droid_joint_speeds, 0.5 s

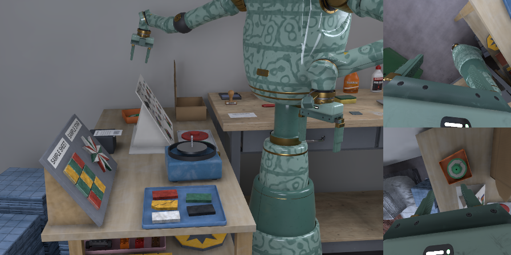R joints 42 55 80 40 122 104 0, 190 -839 319, 15 -18 -97, -85 48 -22, 64. L joints 15 76 -47 121 85 -84 68, 280 373 220, 0 0 -100, 0 -100 0, 110. Torso joints 564. Base. Camera 1246 1110 622, -55 -78 -29, -81 58 -1

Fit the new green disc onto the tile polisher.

[-0.58, -0.69, -0.24, 1.39, -0.21, 1.24, -1.18, 0.41, 0.00, 0.00, 0.00, 0.01, 0.00, 0.00, 0.01, 0.00, 0.000, 0.000, 0.000, 0.000]
